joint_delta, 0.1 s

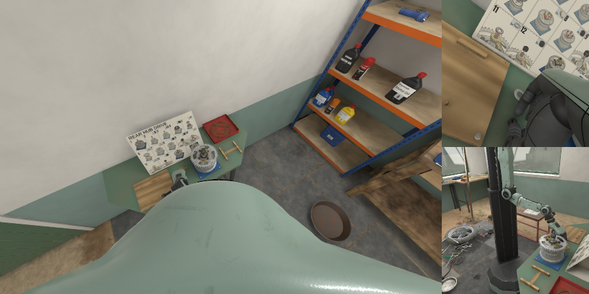R joints -35 -6 86 -15 -45 25, 451 242 5, 0 0 -100, 95 31 0, 5, tips 22 39 129, 24 73 131, 8 52 89, -13 49 79. Torso joints 827. Base. Head -3 58. Camera 99 -4 992, 53 -3 -85, -5 -100 0

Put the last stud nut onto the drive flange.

R500500495499505502499t500500500i500500500m500500500r500500500 B500500500
